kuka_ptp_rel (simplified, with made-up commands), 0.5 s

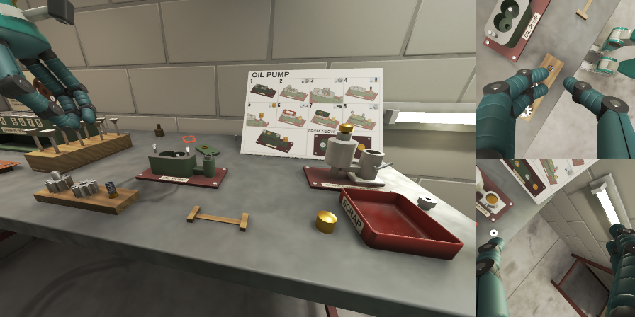R joints 61 97 -11 118 -99 96 -92, 475 -409 1133, 53 -20 -83, 52 -70 50, 126, tips 0 -75 146, 12 74 147, -12 74 147. L joints 58 69 -17 113 -83 99 -112, 440 242 983, 3 -33 -94, -96 -27 6, 18, tips 0 19 146, 12 -17 146, -12 -17 146. Torso joints 445. Base. Camera 197 -2 1021, 92 -1 -39, -2 -100 0

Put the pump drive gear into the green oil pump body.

R: PTP_REL {A1 -0.39, A2 -0.21, A3 -0.25, A4 0.06, A5 -0.25, A6 -0.21, A7 0.06}
L: PTP_REL {A1 4.26, A2 6.25, A3 -12.85, A4 -4.49, A5 -5.55, A6 0.33, A7 -2.82}
L: GRIP(18.6)
SET_torso({t1 1.7})
